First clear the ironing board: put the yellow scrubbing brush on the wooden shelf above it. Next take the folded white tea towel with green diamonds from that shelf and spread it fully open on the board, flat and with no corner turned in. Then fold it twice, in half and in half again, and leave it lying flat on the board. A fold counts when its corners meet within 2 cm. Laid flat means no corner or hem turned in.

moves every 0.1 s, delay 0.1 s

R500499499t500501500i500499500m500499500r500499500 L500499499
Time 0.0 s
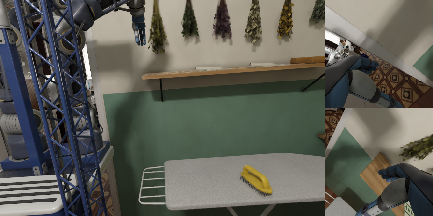C514 R472471463500600500499500600081t513490603i518589604m503590605r489590602e420470400 L375458519500600500501500400081t513510603i518411604m503411605r489410602e339460438

R503503498500501500500t500512501i500488501m500488500r500488500
R508510496501503499500t500511501i500486501
R516520494502505499500t500507500i500494500m500488500r500489500
R524528492502507499500t500505500i500496500m500495500r500496500
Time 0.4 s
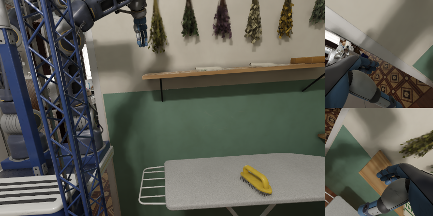C514 R475475462500600501502499600066t513500604i518577605m503579605r489579602e420471399 L375458519500600500501500400081t513510603i518411604m503411605r489410602e339460438

R529535490502509498500t500506500i500497500m500499500r500497500
R532538489502510498500t501519500i500489500m500496500
R533539489503511498500t500508500i500496500m500497500
R533540490503511498500t500496500i500502500m500499500
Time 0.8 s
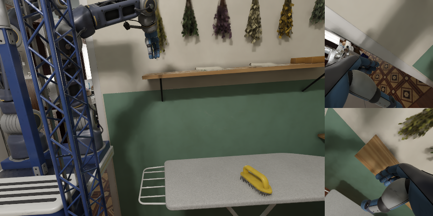C514 R488490459502600504516496599048t513511605i518570605m503574605r490575602e420474394 L375458519500600500501500400081t513510603i518411604m503411605r489410602e339460438

R533540490502511497500e502503496
R533539490502510497500e502499502
R533539489503510498500m500501500e505500503
R533539490503511498500t500499500e510502501
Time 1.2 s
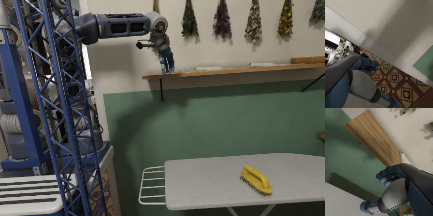C514 R505511454507599507533491594057t513504605i518574605m503574605r490575602e423476392 L375458519500600500501500400081t513510603i518411604m503411605r489410602e339460438

R533539490502511497500e513502501
R533539489502510497500e516505500
R533539490503510498500e519507500
R533539490503511498500e521508500
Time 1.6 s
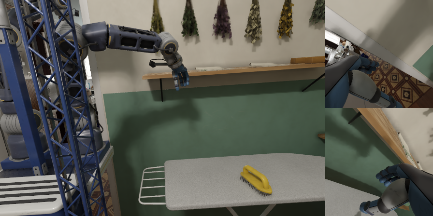C514 R518526451511599509545487588058t513504605i518574605m503575605r490575602e428477392 L375458519500600500501500400081t513510603i518411604m503411605r489410602e339460438

R532539490502511497500e522509500
R532540490502511497500e524512499
R533539490503511498500e527514499
R533539490503510498500
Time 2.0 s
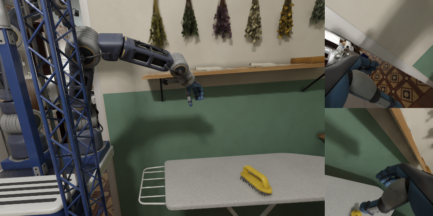C514 R535546447516598512560481577058t513504605i518574605m503575605r490575602e441483392 L375458519500600500501500400081t513510603i518411604m503411605r489410602e339460438

R533539490502510497500
R533539490502511498500
R533539490502511498500
R533539490502511497500
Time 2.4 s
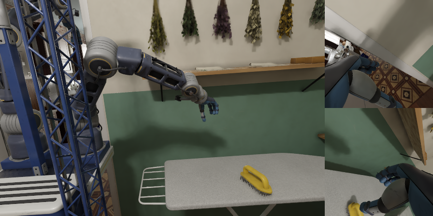C514 R548562444519597512570477568058t513504605i518574605m503575605r490575602e451490391 L375458519500600500501500400081t513510603i518411604m503411605r489410602e339460438

R532539490503511497500
R532539490503510498500
R533539490502510498500
R533539491502511498500
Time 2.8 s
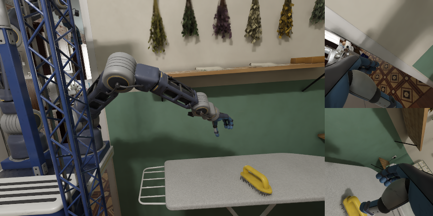C514 R563579440524596513579473555058t513504605i518574605m503575605r490575602e464503391 L375458519500600500501500400081t513510603i518411604m503411605r489410602e339460438

R532540490502511498500
R532540490502510497500
R532538491502510497500
R530536491503510498500
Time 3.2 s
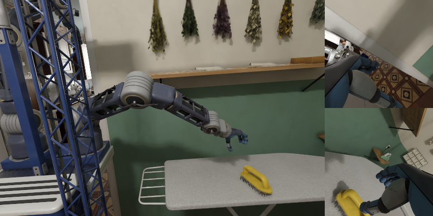C514 R580599436530595511586468539058t513504605i518574605m503575605r490575602e478522396 L375458519500600500501500400081t513510603i518411604m503411605r489410602e339460438

R524529493502508498500
R517520494501506499500
R509510497501504499500
R503504498
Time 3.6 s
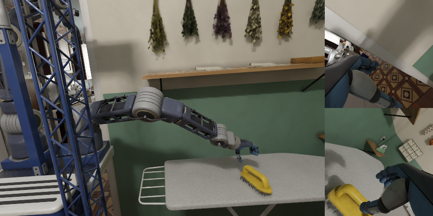C514 R588609434532594511589466530058t513504605i518574605m503575605r490575602e483533400 L375458519500600500501500400081t513510603i518411604m503411605r489410602e339460438

hold
hold
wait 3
R499498499
hold
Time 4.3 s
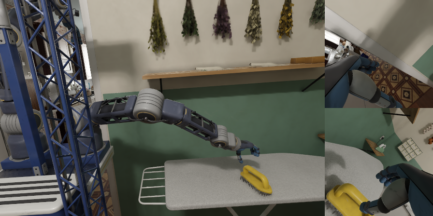C514 R588609434533594511589466530058t513504605i518574605m503575605r490575602e483533400 L375458519500600500501500400081t513510603i518411604m503411605r489410602e339460438

R499498498
hold
hold
R499500500 L498501499
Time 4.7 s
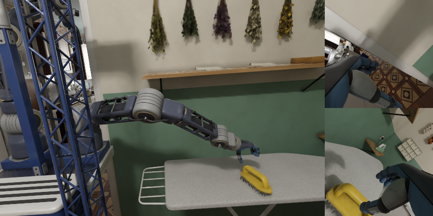C514 R588609433533594511589466529058t513504605i518574605m503575605r490575602e483533400 L375458519500600500501500400081t513510603i518411604m503411605r489410602e339460438

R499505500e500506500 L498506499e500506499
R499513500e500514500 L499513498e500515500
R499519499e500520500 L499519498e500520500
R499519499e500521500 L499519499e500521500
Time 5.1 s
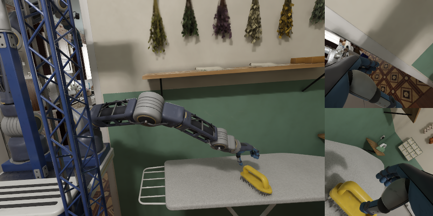C514 R588615434533594511589466530058t513504605i518574605m503575605r490575602e483539400 L375463519500600500501500400081t513510603i518411604m503411605r489410602e339465438

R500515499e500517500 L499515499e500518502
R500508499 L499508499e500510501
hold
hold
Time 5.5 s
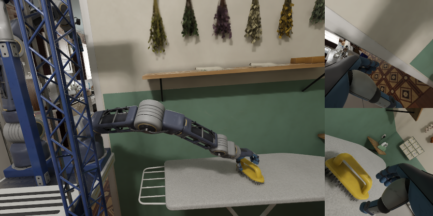C514 R588619434533594511589466530058t513504605i518574605m503575605r490575602e483543400 L375468519500600500501500400081t513510603i518411604m503411605r489410602e339470438

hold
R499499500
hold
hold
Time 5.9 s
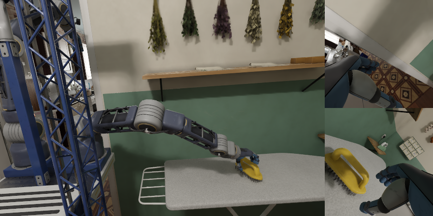C514 R588619434533594511589466530058t513504605i518574605m503575605r490575602e483543400 L375468519500600500501500400081t513510603i518411604m503411605r489410602e339470438

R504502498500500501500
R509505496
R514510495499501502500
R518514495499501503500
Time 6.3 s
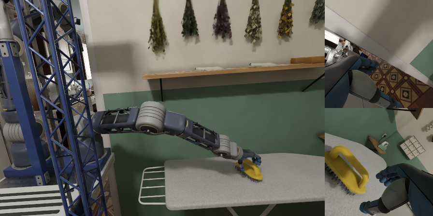C514 R592622432531595510590468529058t513504605i518574605m503575605r490575602e485547403 L375468519500600500501500400081t513510603i518411604m503411605r489410602e339470438

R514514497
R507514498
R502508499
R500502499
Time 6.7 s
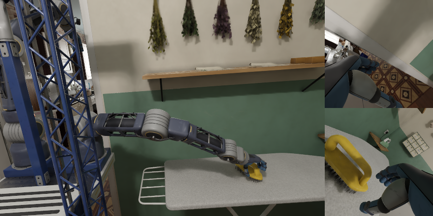C514 R596627432529595510591469529058t513504605i518574605m503575605r490575602e488555408 L375468519500600500501500400081t513510603i518411604m503411605r489410602e339470438

hold
hold
R500493499
R500486500
R500481506
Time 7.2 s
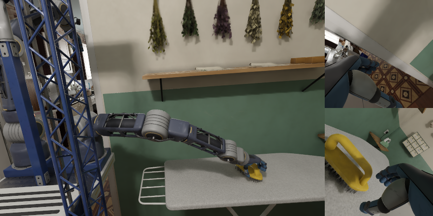C514 R597626432529595510591469529058t513504605i518574605m503575605r490575602e488554408 L375468519500600500501500400081t513510603i518411604m503411605r489410602e339470438

R500481514
R501487525500500499500
R502496534500499498500
R502500536501498498500
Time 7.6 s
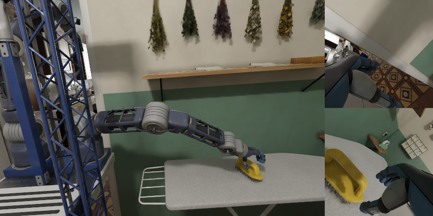C514 R597619438530595510590468529058t513504605i518574605m503575605r490575602e488548411 L375468519500600500501500400081t513510603i518411604m503411605r489410602e339470438

R502502533
R502508525
R503514515500500499500
R502516506
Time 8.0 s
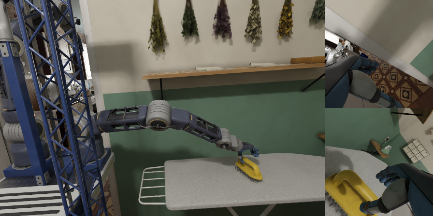C514 R598622453532594511589467530058t513504605i518574605m503575605r490575602e491551421 L375468519500600500501500400081t513510603i518411604m503411605r489410602e339470438

R501513501
R501507499
R500502499
hold
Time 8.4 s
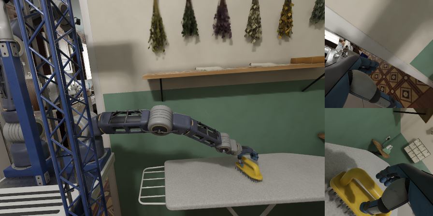C514 R599627454532594511589466530058t513504605i518574605m503575605r490575602e492555422 L375468519500600500501500400081t513510603i518411604m503411605r489410602e339470438

hold
Rt500505500i500495500m500494500r500494500
Rt500511500i500489500m500488500r500488500
Rt500511500i500489500m500488500r500488500
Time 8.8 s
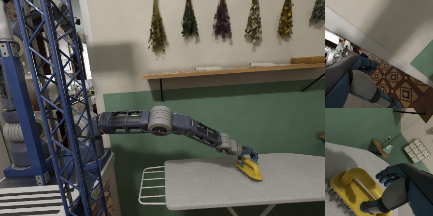C514 R599627454532594511589466530053t513506605i518571605m503571605r490572602e492555422 L375468519500600500501500400081t513510603i518411604m503411605r489410602e339470438

Rt500510500i500488500m500488500r500488500
Rt500510500i500487500m500488500r500488500
Rt500510500i500494500m500494500r500495500
Rt500509500i500494500m500494500r500495500
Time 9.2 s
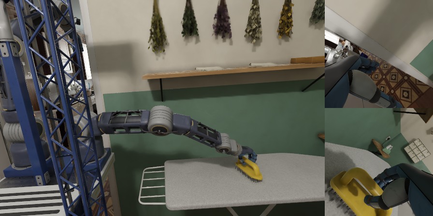C514 R599627454532594511589466530023t513520605i518555606m503555606r490556602e492555421 L375468519500600500501500400081t513510603i518411604m503411605r489410602e339470438

Rt500502499i500498499m500500499r500495500
Rt501507497i500493497m500497498
Rt501514495i499491496m500496497r500496499
Ri499492498m500497499r500497499
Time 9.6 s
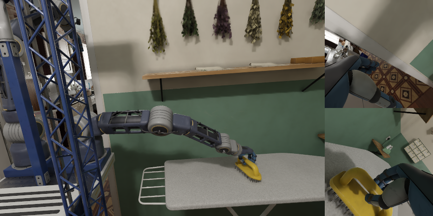C514 R599627454532594511589466530019t513522604i518553605m503554604r489553603e492555421 L375468519500600500501500400081t513510603i518411604m503411605r489410602e339470438

Rt501516496i500491498m500496499r500497499
Rt500514496i500490498
Rt500514496m500495499
Rr501497499
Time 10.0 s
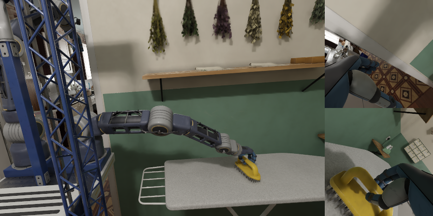C514 R599627454532594511589466530018t513523604i518553605m503553605r489552603e492555421 L375468519500600500501500400081t513510603i518411604m503411605r489410602e339470438

R499498499
R499494499e500495500 L499495498e500496500
R499486499e500488500 L499487498e500488500
R500478499e500480500 L499479499e500481501
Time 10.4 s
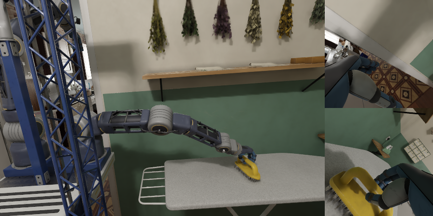C514 R599626454532594511589466530018t513522604i517553605m503552605r490552602e492554421 L375466519500600500501500400081t513510603i518411604m503411605r489410602e339469438

R499473499e500475500 L499474499e501478503
R499472499e500474500 L498473499e501479504
R499475499e500477500 L498477499e500480502
R499479499e500480500 L499479499e500480500
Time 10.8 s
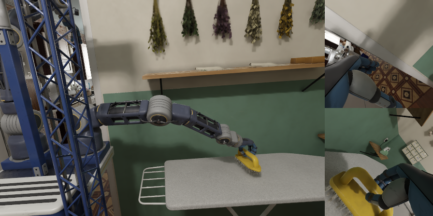C514 R599614454532594511589466530018t513522604i517553605m503552605r490552602e491541421 L375454519500600500501500400081t513510603i518411604m503411605r489410602e339458439

R499479499e500480500 L499480498e500479499
R499482499e500483500 L498483498e499479496
R499490500e500491500 L498491499e499485494
hold
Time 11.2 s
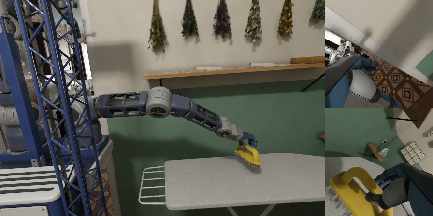C514 R599607454532594511589466530018t513522604i517553605m503552605r490552602e491535421 L375448519500600500501500400081t513510603i518411604m503411605r489410602e339452439

Rt499515496
hold
L499498498
hold
